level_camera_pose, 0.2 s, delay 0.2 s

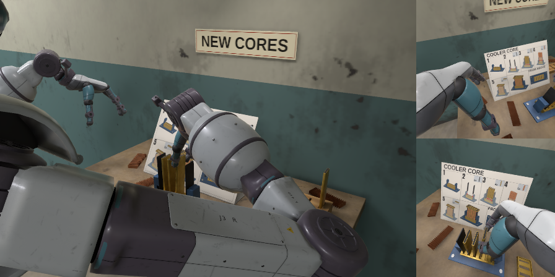R -86 440 908, -38 91 17, 60 11 79, 20, tips 22 30 153, 23 85 154, 9 56 78. L -369 358 1109, 35 91 -24, -58 0 -82, 119, tips 21 14 152, 30 -130 154, 6 -130 154. Base. Camera 612, 0 38 93, 100 1 0
R479610477462591517560511579020t500500500i500500500m500500500 L408589527535591476442500418119t500500500i500500500m500500500 B500500500

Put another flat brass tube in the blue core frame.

R476612473468591525560500580005t501511498i502489498
